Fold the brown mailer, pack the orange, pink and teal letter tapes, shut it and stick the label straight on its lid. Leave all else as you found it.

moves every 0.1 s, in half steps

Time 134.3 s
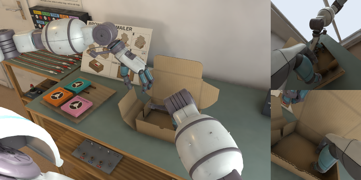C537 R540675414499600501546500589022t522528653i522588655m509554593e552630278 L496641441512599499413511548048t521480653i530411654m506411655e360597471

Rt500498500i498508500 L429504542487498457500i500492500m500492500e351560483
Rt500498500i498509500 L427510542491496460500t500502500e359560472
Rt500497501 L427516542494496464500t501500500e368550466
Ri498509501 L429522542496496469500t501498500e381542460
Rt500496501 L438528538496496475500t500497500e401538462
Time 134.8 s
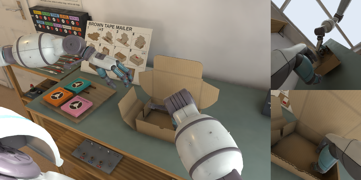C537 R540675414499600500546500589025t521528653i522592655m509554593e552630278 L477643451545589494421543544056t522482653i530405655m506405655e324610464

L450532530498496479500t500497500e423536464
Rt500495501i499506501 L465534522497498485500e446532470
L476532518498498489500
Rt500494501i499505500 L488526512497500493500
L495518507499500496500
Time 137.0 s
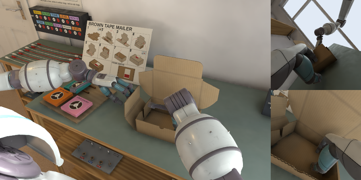C537 R540675414500600500546500589027t522526653i522591654m509554593e552631278 L483661447560577479432563537054t522480653i530405655m506405655e324635454

Ri499502501 L558492474485508493500e557532498
L560494474487508496500
L557496478492506499500
L553498479496504501500
L548500482499502504500i500499500
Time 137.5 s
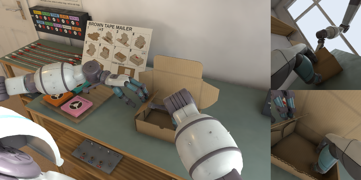C537 R540675414500600501546499589027t522525653i522591655m509554593e552631278 L498659440561573468436569535054t522480653i530406654m506405655e339641454

L548502482501500506500
L544506484506500511500e540464526
L540510483511500518500
Rt499491502i499502500 L528512489514500525500
L520512491513500527500
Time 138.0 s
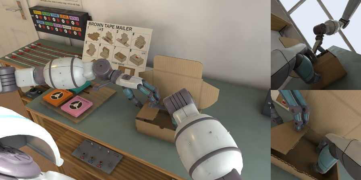C537 R540674414500600501546499589026t522526653i522591655m509554593e552631278 L507661435550582472428557539054t522480653i530405654m506405654e351631461

L515510497513498527500
Rt499490501 L513510496515500527500
L513510496513500527500m499500500e542426526
Rt499490500 L513510496512500525500e541434520
L511508498509500518500
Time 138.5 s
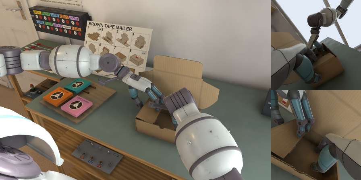C537 R540674414499600500547500588026t522526654i522591655m509554593e552631279 L509663434530594484417534544055t521480653i530405654m505404654e361612468

Ri500502499 L506506499506500509500t500499500
Lt500498500
Rt499490501 Lm501500500
L504502503500500502500
Lt500498500
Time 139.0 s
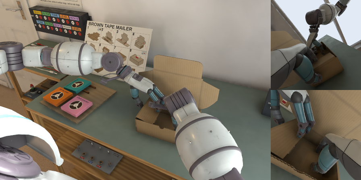C537 R540675414499600500547501588027t522526653i522592654m509554593e552631279 L509664434526596487416529545055t522480653i530405654m506404654e363609469

Ri500500501 L504504501
Lt500499500i500501500
L504508501504500509500i500505500
L504510499507500516500i500508500
L506512499511500518500t500495500i500502500m500501500
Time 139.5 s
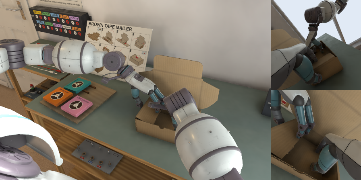C537 R540675414500600500547500588027t522525653i522591654m509554593e552631278 L509664434520597489414523546053t522480653i530408655m506404654e366606469

L506514499511500520500t500493500m500502500
L506512501509500520500t500492499i500500499m500503500
Rt499491501 L504512501509500518500i500502500e536466502
L504514501508500514500t500494499i500504500m500503500
R501520496 L502516500504500509500i500504500
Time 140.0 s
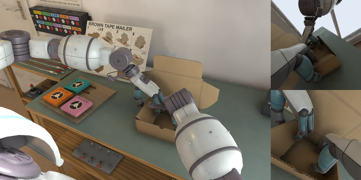C537 R540675414500600500547500588027t522525653i522591654m509554593e552631278 L509667434505600498412505547045t522474653i530410654m506408654e375598470

R505480495498496500500 L502516500503500507500t500493499i500504499m500503499
R507436493496490501500 L502516502t500492499i500504499m500503499
R505400495496486501500t500502500i500499501e521452506 L500512502502502502500t501492499i500504499
R494398491495484503500t501507499i500499500e521450506 L496512501503502505500t501493499i500504500m500503500
R473420481498480510500t501507499 L496510499t501493499i500505500m500503500
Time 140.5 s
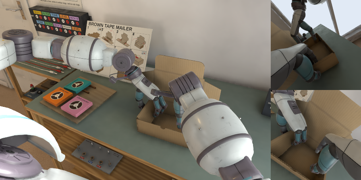C537 R540658412498600497538504592032t521521654i522592655m509554593e555623279 L508670435500600500412500548033t522467652i530415653m506412653e377598470

R452444471501474514500 L500510498t500493499i500506499m500503500
R435464468503472517500t500502500 L500510498t500493499i500507499m500503500
R422478470505472517500 L500510498t500491499m500504500
R417490487507474516500 L500510500t501490498i500507499
R420500506509478516500 L500512500t501488498i500507499m500504500
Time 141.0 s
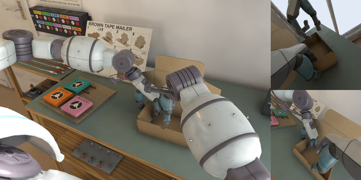C537 R522648406487599499515503599027t522525653i522591655m509554593e556618273 L508671435500600500412500548025t522464652i530419653m506417653e377598470

R421506522510480514500 Lt501490498
R424510529510482514500 L502510498t500494499i500504500m500501500
R432512528510486512500 Lt500497500i500501500m500499500
R443510522508488510500 Lt500499500i500499500m500498500
R461506515507492507500 L502508498500500500500t499500500
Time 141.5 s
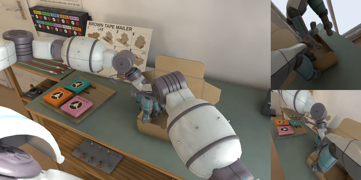C537 R503650412476597504499495600027t522525653i522591655m509554593e553627279 L508672435500600500412500548025t522465653i530420654m506418654e377598469

R476506510505496505500 Lt500501500i500499500
R487504506504498503500 L500504500i500499500m500499500
R491502503
R496500501500498500500 Lt500500501i500499501m500499501
hold
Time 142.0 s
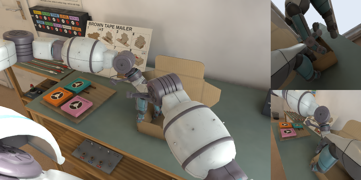C537 R499651414474596506497493600027t522525653i522591655m509554593e553629281 L508672435500600500412500548030t521467653i530417654m506416654e377599469

Lt500501500
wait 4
R498500500
hold
hold
R500500500
hold
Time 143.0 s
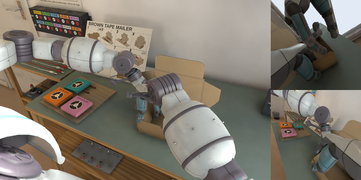C537 R498651414474596506497493600027t522525653i522591655m509554593e553629281 L508673435500600500412500548031t521468653i530416655m506416655e377599469

R500508500
R502522502500502500500e499500494 L504502501
R504532503
R506528501500502500500 L506502503
R505522497 L506502503500502500500
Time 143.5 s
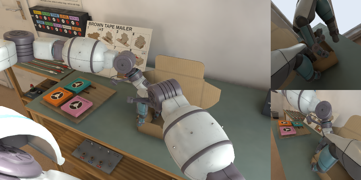C537 R499656414474596506498493600027t522525653i522591655m509554593e552630280 L509673435500600500412500548032t521469653i530416655m506416655e378599469

R507518495 L506502503
R511518496
R513520494i499498500
R511518496 Lt500501500i500499499m500499500
hold
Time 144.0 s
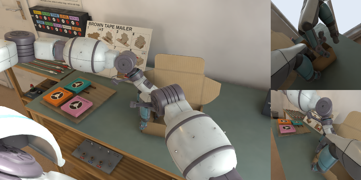C537 R501660413474596506498493600027t522525653i522591655m509554593e552630277 L510673436500600500412500548033t521469653i530414655m506415655e378599469

R502502498
L500500500
Li499502500
Li499503500
Ri500498500
Li500503500
hold
